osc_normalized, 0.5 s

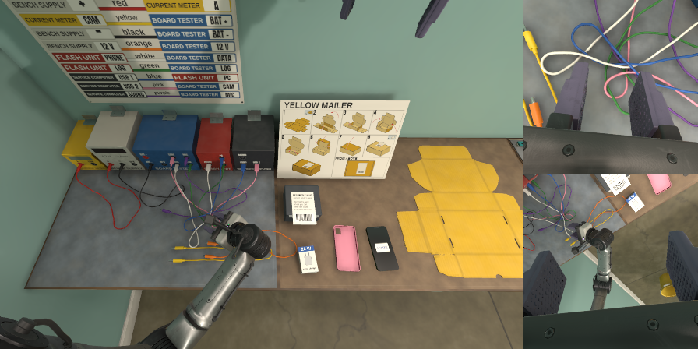R 613 24 643, 0 0 -100, 0 -100 0, 94. L 354 254 102, 8 84 -54, 100 -10 0, 40. Base. Camera 219 28 822, 43 21 -88, 43 -90 0

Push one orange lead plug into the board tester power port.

[0.000, 0.000, 0.000, 0.000, 0.000, 0.000, -1.00, -0.244, -0.028, -0.225, 0.002, 0.008, 0.297, 0.15, 0.000, 0.000, 0.000]
